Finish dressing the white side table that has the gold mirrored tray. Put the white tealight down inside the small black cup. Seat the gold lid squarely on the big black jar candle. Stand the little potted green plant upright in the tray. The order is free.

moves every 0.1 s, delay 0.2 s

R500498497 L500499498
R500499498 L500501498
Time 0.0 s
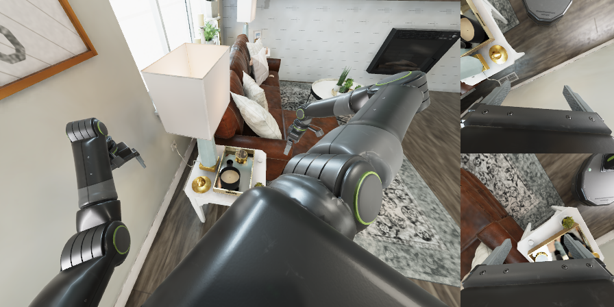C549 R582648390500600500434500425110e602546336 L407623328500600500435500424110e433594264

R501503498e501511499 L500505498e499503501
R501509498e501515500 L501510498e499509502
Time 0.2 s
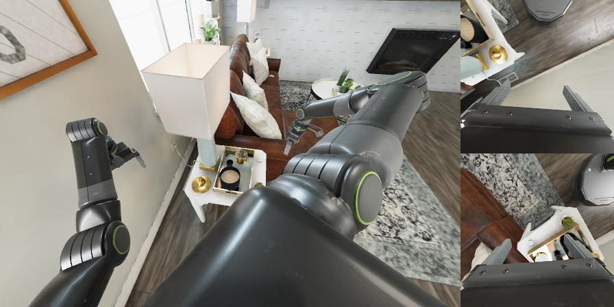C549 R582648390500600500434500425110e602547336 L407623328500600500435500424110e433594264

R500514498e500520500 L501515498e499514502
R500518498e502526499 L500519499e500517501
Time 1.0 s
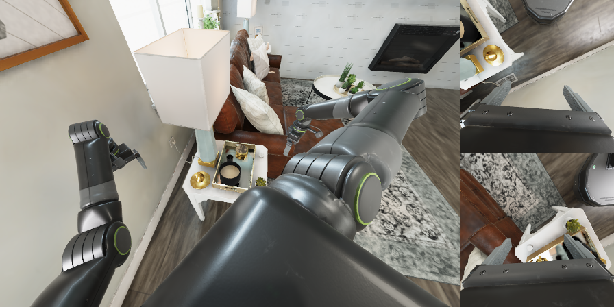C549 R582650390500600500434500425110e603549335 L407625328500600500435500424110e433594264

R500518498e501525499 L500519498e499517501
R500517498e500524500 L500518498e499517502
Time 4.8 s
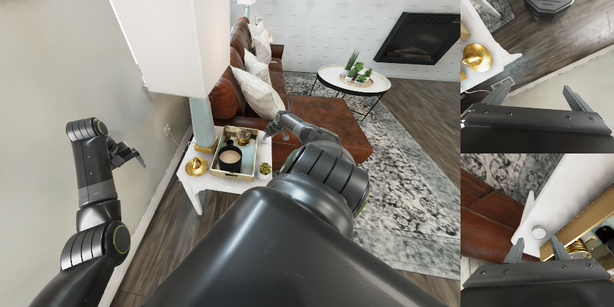C549 R560668428484594530413501451054e580593342 L407623328500600500435500424110e433594264

hold
hold
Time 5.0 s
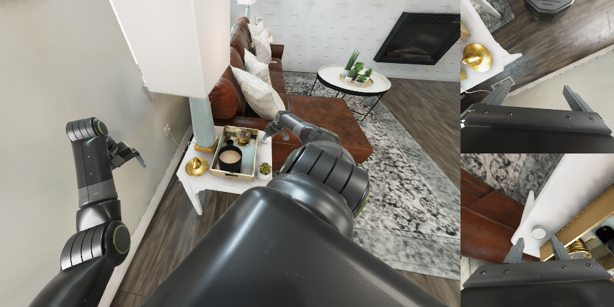C549 R560668428484594530413501451054e580593342 L407623328500600500435500424110e433594264

hold
R500497497
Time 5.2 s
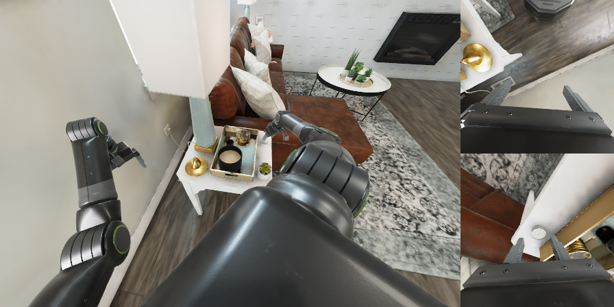C549 R560668428484594530413501451054e580593342 L407623328500600500435500424110e433594264

hold
hold
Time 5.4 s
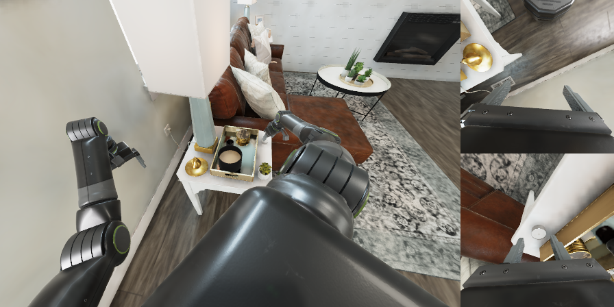C549 R560668428484594530413501451054e580593342 L407623328500600500435500424110e433594264

hold
R498504500
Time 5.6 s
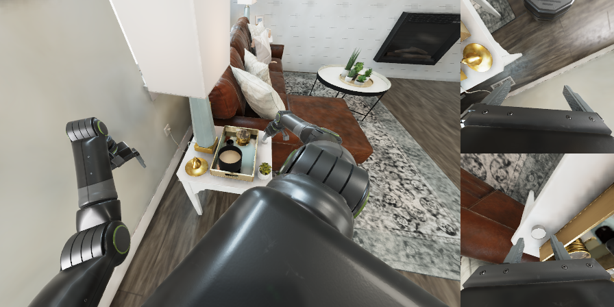C549 R560668428484594530413501451054e580593342 L407623328500600500435500424110e433594264

R496510502500500501497
R495514503
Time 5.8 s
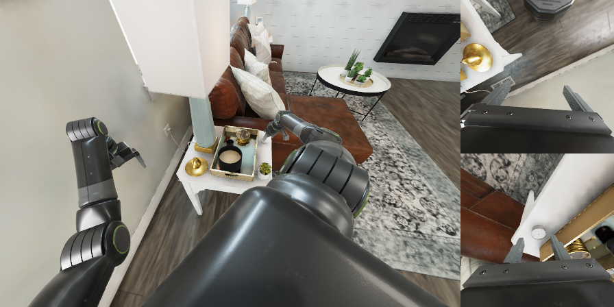C549 R560669428484594530413501451054e579593342 L407623328500600500435500424110e433594265

R496515504
R497513503500500500497
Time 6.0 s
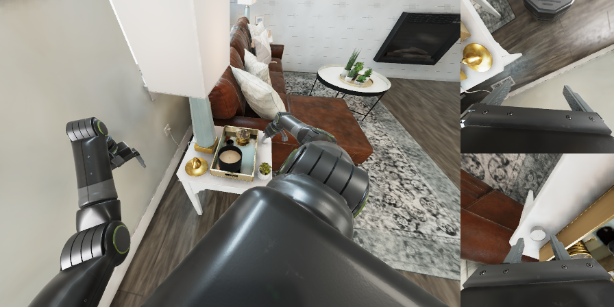C549 R559671429483594530413500451054e577594343 L407623328500600500435500424110e433594264

R498508501
R499504499500500500497
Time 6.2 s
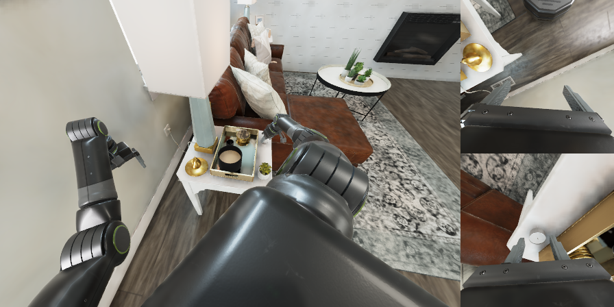C549 R558675430483594530413499451048e573596344 L407623328500600500435500424110e433594264

hold
R500498498501500499497
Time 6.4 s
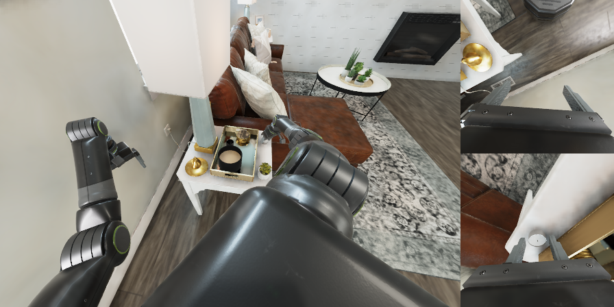C549 R558677430483594530413499451045e570597345 L407623328500600500435500424110e433594264

hold
R500498498500500500497
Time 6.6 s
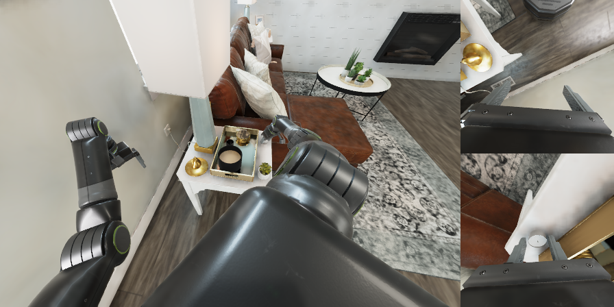C549 R558677431483594530413499451042e569597346 L407623328500600500435500424110e433594264

hold
R499498498500500500497
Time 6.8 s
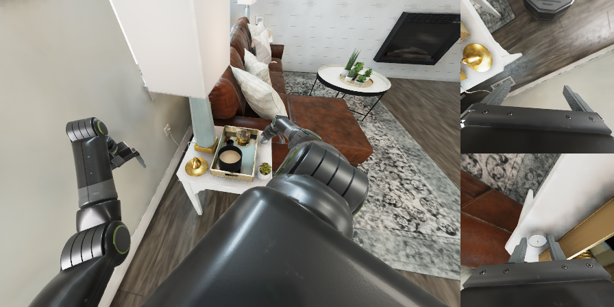C549 R558677431483594530413500451039e569597345 L407623328500600500435500424110e433594264

hold
hold
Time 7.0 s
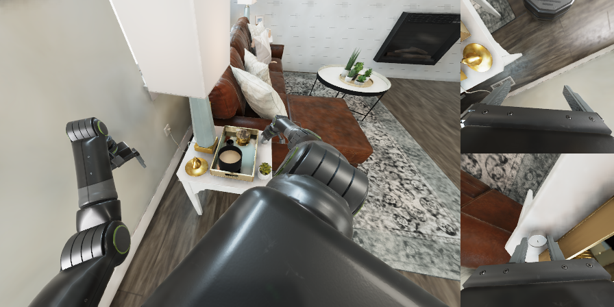C549 R558677431483594530413500451037e569597346 L407623328500600500435500424110e433594264

R500488498500500500497
R500476498500498500500
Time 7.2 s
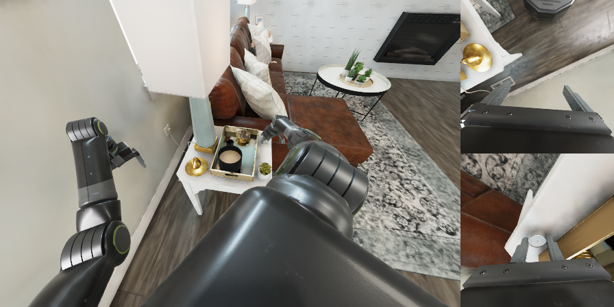C549 R558677431483594530413500451037e569597346 L407623328500600500435500424110e433594264

R497464497501496500500
R489459494500494500500
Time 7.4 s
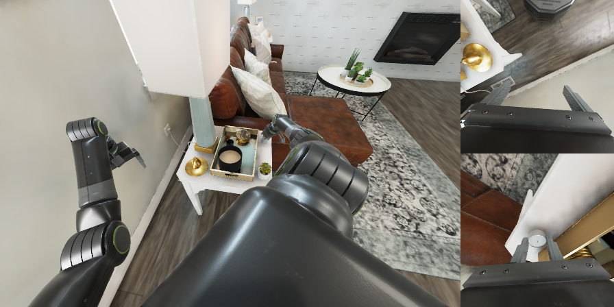C549 R558674431483594530413500451036e570597345 L407623328500600500435500424110e433594264

R474466489500489500500
R459477485500485501500
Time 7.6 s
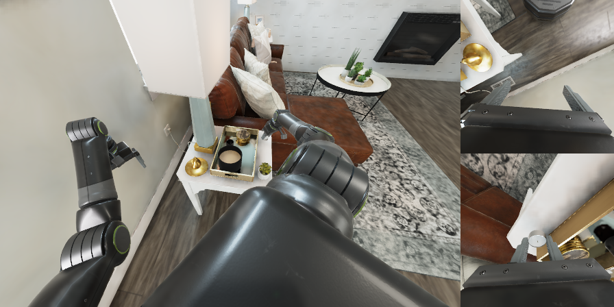C549 R556666430482594530415500448036e576594344 L407623328500600500435500424110e433594264

R451487483500484501500
R448492485500484500500
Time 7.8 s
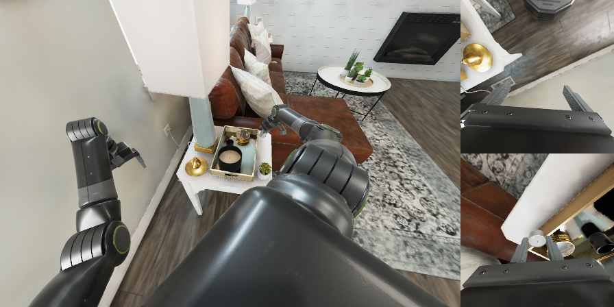C549 R549660428479594528420500440036e580590344 L407623328500600500435500424110e433594265

R447495487500483500500
R447496488500483500500
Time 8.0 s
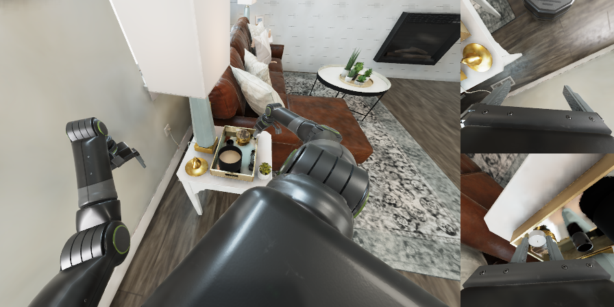C549 R539657424476594525428500430036e580591343 L407623328500600500435500424110e433594264

R448496489500483500500
R449496489500484500500
